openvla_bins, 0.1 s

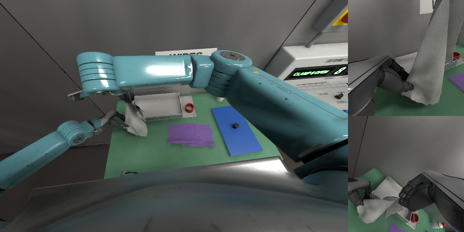R -171 -65 450, 0 52 85, -11 -85 52, 0, tips 16 39 123, 24 53 125, 6 52 125. L -245 37 602, 56 37 74, 12 85 -51, 0, tips 14 -36 126, 24 -50 126, 6 -52 126. Base. Head -7 58. Camera 667, 0 -53 -85

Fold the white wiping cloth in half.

128 128 128 128 128 128 0 128 128 128 128 128 128 128 128 128 128 128 128 128 128 128 85 128 138 128 129 121 127 128 120 128 128 128 128 128 128
